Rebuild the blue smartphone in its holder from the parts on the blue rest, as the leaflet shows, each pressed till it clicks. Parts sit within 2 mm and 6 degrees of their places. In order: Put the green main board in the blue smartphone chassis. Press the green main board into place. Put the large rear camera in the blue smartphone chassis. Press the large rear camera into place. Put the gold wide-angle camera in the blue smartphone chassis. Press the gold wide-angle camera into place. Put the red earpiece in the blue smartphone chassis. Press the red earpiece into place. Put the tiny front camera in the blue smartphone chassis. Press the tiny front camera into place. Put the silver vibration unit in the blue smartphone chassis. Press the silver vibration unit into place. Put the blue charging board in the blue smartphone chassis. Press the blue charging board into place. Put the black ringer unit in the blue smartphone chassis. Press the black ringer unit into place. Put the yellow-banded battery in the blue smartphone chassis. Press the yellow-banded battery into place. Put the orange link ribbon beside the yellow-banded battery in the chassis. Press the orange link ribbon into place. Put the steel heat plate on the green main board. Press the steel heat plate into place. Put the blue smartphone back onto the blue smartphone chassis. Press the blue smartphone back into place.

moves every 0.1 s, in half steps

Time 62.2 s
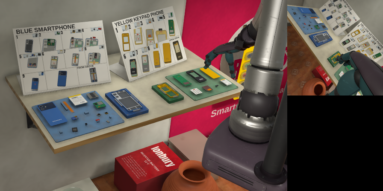C532 R593689617500600500419500558096t515488623i521606624m504606625r487607622l472604602e607576542

hold
B504502499
B514505495
R497500499 B527510491
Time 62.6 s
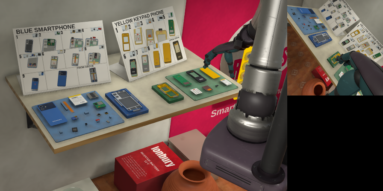C532 R592689618500600500419500559096t515488623i521606624m504606625r487607622l472604602e605576543

B540515487
B549519483
B555521481
B556521481
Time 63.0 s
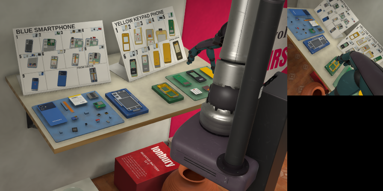C532 R574689625500600500422500563096t515488623i521606624m504606625r487607622l472604602e586576549

B554520482
B548518483
B539515486
B528511490
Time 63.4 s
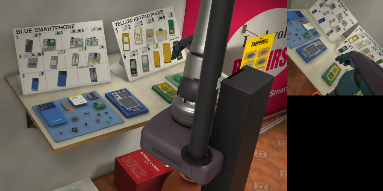C532 R559689633500600500425500567096t515488623i521606624m504606625r487607622l472604602e567576556

B514506495
R506498498
hold
hold
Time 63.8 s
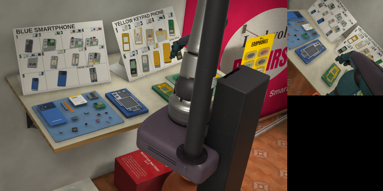C532 R559689633500600500426500567096t515488623i521606624m504606625r487607622l472604602e564576557

hold
hold
hold
hold
hold
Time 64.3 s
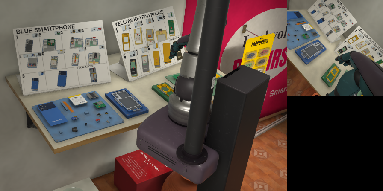C532 R558689633500600500426500567096t515488623i521606624m504606625r487607622l472604602e564576557

Rm500498500
Ri498500500m500481499r500489501l500498501
Ri496500500m500456485r500458494l502476507
Ri495500500m502444462r502436467l506446496
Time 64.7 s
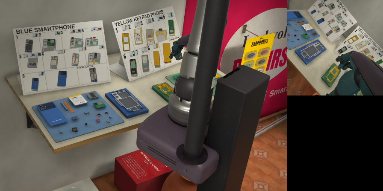C532 R558689633500600500426500567087t515488623i518605624m504573618r487579620l473590608e564576557

Rm502458456r503448447l507438468
Ri498500500m502481468r502475456l504461454
Rl502488462
Rm500499494
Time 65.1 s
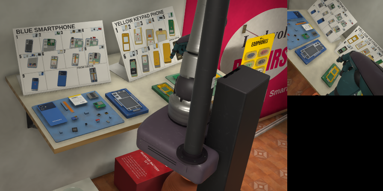C532 R558689633500600500426500567072t515488623i516605624m506543579r490539571l478539563e564576557

Rt500501500i500499500m500500495r500501495l501501494
R489506500500502500500t500511501i499489501
R470516501500506500500t500514501i500488501l500500499
R443530502500508500500t500514499i500485495
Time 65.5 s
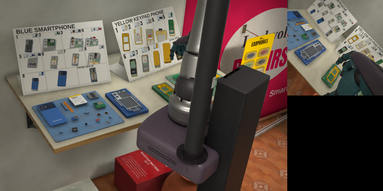C532 R556691634500600500427500568055t515499624i515594625m506544574r490540567l479539559e563576557

R420544504500510500500t500511493i500487488
R401554505500510500500t500513485i500487483
R389562506501510502500t501511488i500495495
R381566507503510501500t500512497i501490498m500500498r500500498l500500499
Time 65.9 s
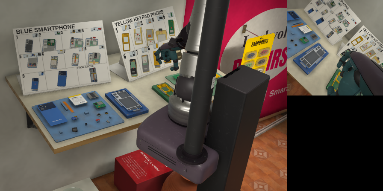C532 R539700635499600500431500572032t516515611i515580612m506543574r490540566l479539560e562578563

R377568508503510501500t500502495i500499497m501500500r500500499l501500500
R384564505502508499500t501508494i501493497m500500499l500500499
R396558503500508500500t502516490i502487495m500500498r500501498l500500498e484536566
R406552501500508500500t500497498i500504500m500500499r500500499l500500499e444530555
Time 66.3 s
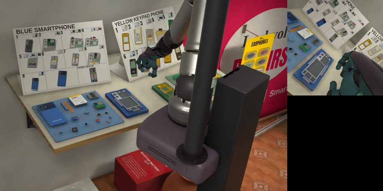C532 R520711637499600500435499576014t517527605i517568608m506544572r490540564l478539558e562584574

R405552504500508500500i499507498m500500502r500500501l500500501e393528545
R398556507502508499500e357532535
R388560508503510501500e329540524
R381564509503510501500e313550509
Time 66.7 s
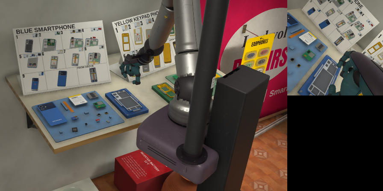C532 R503721638499600500438500579030t516516607i516578607m506544575r490540566l478539559e543589582

R379564509503510501500e308562491
R377564508503510501500e311572475
R381570509503512501500e321584463
R390578508503512501500e336598462
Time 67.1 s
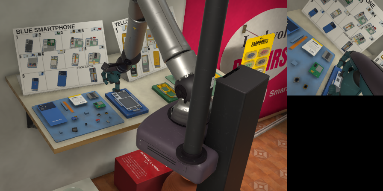C532 R483732640499600500443500582030t516516607i516578607m506544575r490540566l478539559e512600581

R414586505503510501500e357604462
R446586503503510501500e388600470
R477572500503508501500
R494554500
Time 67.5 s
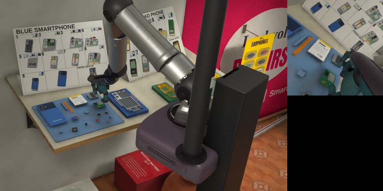C532 R474746641499600501447499585030t516516607i516578607m506544575r490540566l478539559e493616576

R500532500
hold
hold
R502502499
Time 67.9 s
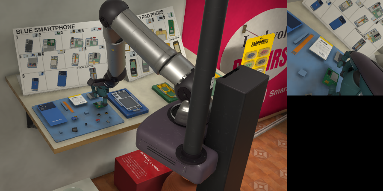C532 R474749641499600501448498585030t516516607i516578607m506544575r490540566l478539559e489621576

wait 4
R504498499
hold
hold
R504498500
R504508500
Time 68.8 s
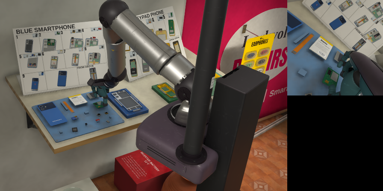C532 R474749641499600501448498585030t516516607i516578607m506544575r490540566l478539559e489621576

R507518502499502498500
R504524500
R503522501
R502518499
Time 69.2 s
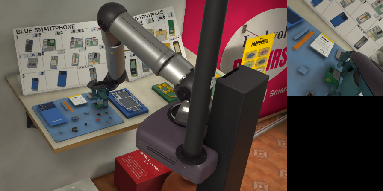C532 R474753641500600501449499586030t516516607i516578607m506544575r490540566l478539559e488624576

R502512499
R504508499
hold
hold
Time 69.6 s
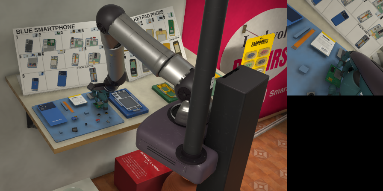C532 R474754641500600501449499586030t516516607i516578607m506544575r490540566l478539559e487626576

hold
Rt500505499i500495500
hold
Ri501495500
Rt501500500i500499500
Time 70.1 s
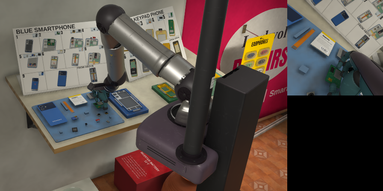C532 R474754641500600501449499586025t516519606i516575608m506544575r490540566l478539559e487626576

Rt500502500i500497499m500500499r500500499l501500499
Rt500503500i500496499m500500497r500500497l501500497
R502498499
R503492501t500504499m500500497r500500497
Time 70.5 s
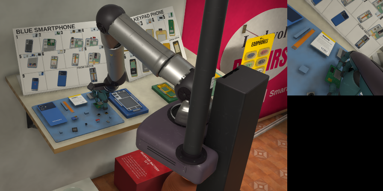C532 R474754641500600501449499586025t516519607i516574608m506544572r490540563l479539557e487626576

R505482502m500500497r500500497l501500498
R508468505m500500497l501501498
R514458510i501496499m500500497r500500497l500501498
R531458525501500502500
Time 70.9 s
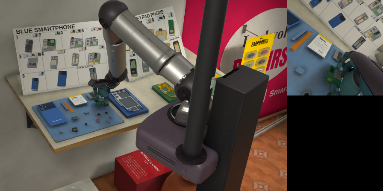C532 R476749642500600501449499586025t516519607i516575608m506544568r490540560l479540554e489622576

R552464542501500504500m500500497r500501498l500501498
R571476557502500506500e559484559
R582488565501500508500
R584494569501498508500m500501498r500501499
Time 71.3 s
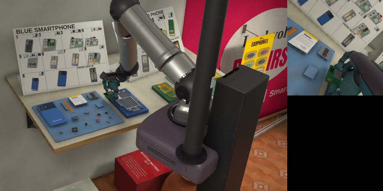C532 R487746651497600502449497586025t516519607i517575608m506544566r490541559l479541553e498619584

R584500569503498507500
R575506562502500506500
R563514549502500506500r499501499
R542518531
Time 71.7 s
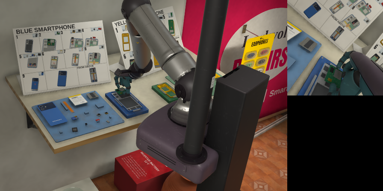C532 R498747661493600503448494585026t516519607i517575608m506545564r490542558l479541553e507621594

R523520517
hold
R504506500
hold
hold
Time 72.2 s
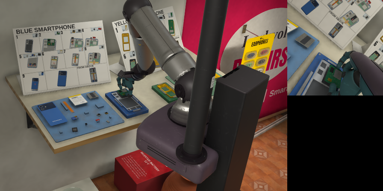C532 R500749663493600503448493585026t516519607i517575608m506545564r490542558l479541553e508624596

hold
R501506497501502502500e502508506
R501514497501504504500e500512506
R501516497
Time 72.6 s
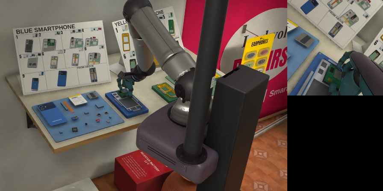C532 R500751662492600504449493586026t516519607i517575608m506545564r490542558l479541553e508625597

R501514497
R501508497
hold
hold
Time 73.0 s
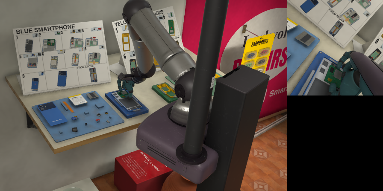C532 R500752662491600504450492586026t516519606i517575608m506545564r490542558l479541553e508627597

hold
hold
Rt500502500i500498500
Rt500500501i500499500
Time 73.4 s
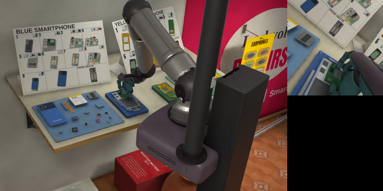C532 R500752662491600504450492586026t516519606i517575608m506545564r490542558l479541553e508627597

Rt500498501i500502500
Rt499497501i500503500
hold
hold
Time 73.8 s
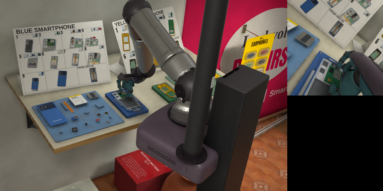C532 R500752662491600504450492586029t515517607i517578608m506545564r490542558l479541553e508627597

Rt499497501
hold
R501496497
R501484497t500497501
R492484512498498494500
R473492536493496488500t501499500i500501500m500499502r500500502l500500502
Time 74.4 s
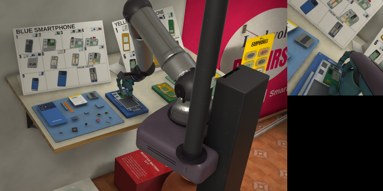C532 R499750663493600503449494586032t515515608i517578608m506545564r490542558l479541553e508625597

R468506544492498484500t501501499m500499505r500500503l500499502
R477512534495498487500i499500499m500499507r500499504l501497503
R489514517m500500506r500500504l501498503
R498516505501500497500m500500505r500500502l501499503
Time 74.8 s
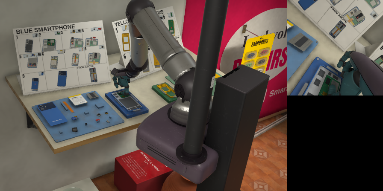C532 R496752668500600500448500585030t516516607i516578607m506544572r490541562l479539556e511626599

R500520500r500500502
R500526500r500500502l500500502
R500526500
R500526500r500499501
